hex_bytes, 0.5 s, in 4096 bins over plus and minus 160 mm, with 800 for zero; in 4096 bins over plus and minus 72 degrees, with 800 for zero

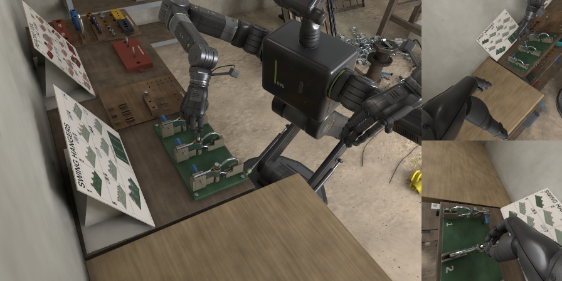R -21 745 799, 0 100 0, -23 0 -97, 5, tips 15 37 124, 24 56 125, 6 58 125, -10 43 56, -22 42 51. L 382 549 582, 0 100 0, 98 0 22, 96, tips 15 12 123, 21 -106 124, 4 -106 125, -13 -107 122, -28 -104 102. Base. Camera 861, 2 71 71, 100 -2 0

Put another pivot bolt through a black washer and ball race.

7F5805848800800800FFF800800800800800800800800800800800800800800800800800800800800800000800800800800800800800800800800800800800800800800800800
